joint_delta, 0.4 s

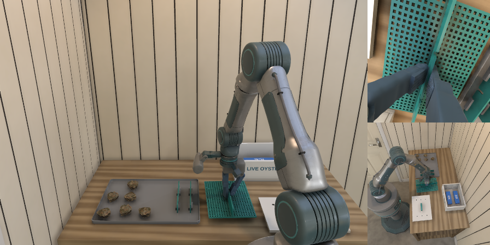R joints -36 34 116 0 29 15, 420 288 49, 0 0 -100, -37 93 0, 3. Torso joints 216. Base. Camera -646 42 755, 87 35 -35, 37 -93 -2

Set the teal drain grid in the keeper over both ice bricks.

R575398500501604231497
